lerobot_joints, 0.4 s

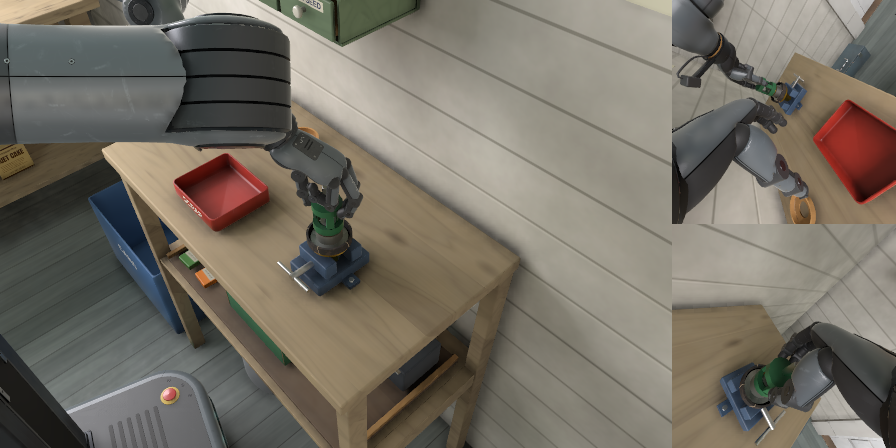R joints 81 42 -112 112 47 -83 147, 518 -104 156, 0 -1 -100, 71 -71 0, 42, tips 16 17 123, 26 76 125, 6 76 124, -13 41 63. L joints 19 72 -46 112 -101 33 127, 445 153 168, 33 7 -94, -20 98 0, 88, tips 17 5 124, 28 -99 125, 6 -99 125, -13 -40 67. Torso joints 807. Base. Camera 283 -704 788, 26 63 -73, 91 -42 -4
{"right_j1.pos": 81.2, "right_j2.pos": 41.7, "right_j3.pos": -111.9, "right_j4.pos": 111.8, "right_j5.pos": 47.4, "right_j6.pos": -82.8, "right_j7.pos": 147.0, "right_grip.pos": 44, "right_thumb_x.pos": 16.3, "right_thumb_y.pos": 17.2, "right_thumb_z.pos": 123.3, "right_index_x.pos": 26.2, "right_index_y.pos": 76.1, "right_index_z.pos": 124.6, "right_middle_x.pos": 5.6, "right_middle_y.pos": 75.8, "right_middle_z.pos": 124.1, "right_ring_x.pos": -13.2, "right_ring_y.pos": 40.5, "right_ring_z.pos": 62.9, "left_j1.pos": 19.0, "left_j2.pos": 72.1, "left_j3.pos": -46.4, "left_j4.pos": 112.4, "left_j5.pos": -101.1, "left_j6.pos": 33.1, "left_j7.pos": 126.5, "left_grip.pos": 92, "left_thumb_x.pos": 17.0, "left_thumb_y.pos": 5.5, "left_thumb_z.pos": 123.8, "left_index_x.pos": 28.3, "left_index_y.pos": -98.7, "left_index_z.pos": 124.6, "left_middle_x.pos": 5.6, "left_middle_y.pos": -99.2, "left_middle_z.pos": 124.8, "left_ring_x.pos": -13.1, "left_ring_y.pos": -39.9, "left_ring_z.pos": 66.9, "t1.pos": 806.5, "forward.pos": 0.0, "left.pos": 0.0, "turn_left.pos": 0.0}

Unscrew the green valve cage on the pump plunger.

{"right_j1.pos": 86.0, "right_j2.pos": 55.5, "right_j3.pos": -125.3, "right_j4.pos": 117.3, "right_j5.pos": 15.7, "right_j6.pos": -47.7, "right_j7.pos": 117.9, "right_grip.pos": 29, "right_thumb_x.pos": 17.5, "right_thumb_y.pos": 30.9, "right_thumb_z.pos": 121.4, "right_index_x.pos": 25.2, "right_index_y.pos": 69.0, "right_index_z.pos": 123.7, "right_middle_x.pos": 5.6, "right_middle_y.pos": 69.6, "right_middle_z.pos": 123.3, "right_ring_x.pos": -13.2, "right_ring_y.pos": 40.6, "right_ring_z.pos": 58.8, "left_j1.pos": 19.1, "left_j2.pos": 72.4, "left_j3.pos": -46.1, "left_j4.pos": 112.7, "left_j5.pos": -100.8, "left_j6.pos": 33.2, "left_j7.pos": 126.6, "left_grip.pos": 91, "left_thumb_x.pos": 17.1, "left_thumb_y.pos": 5.8, "left_thumb_z.pos": 123.8, "left_index_x.pos": 28.4, "left_index_y.pos": -98.2, "left_index_z.pos": 125.0, "left_middle_x.pos": 5.6, "left_middle_y.pos": -98.8, "left_middle_z.pos": 125.1, "left_ring_x.pos": -13.1, "left_ring_y.pos": -39.9, "left_ring_z.pos": 67.2, "t1.pos": 803.8, "forward.pos": 0.0, "left.pos": 0.0, "turn_left.pos": 0.0}
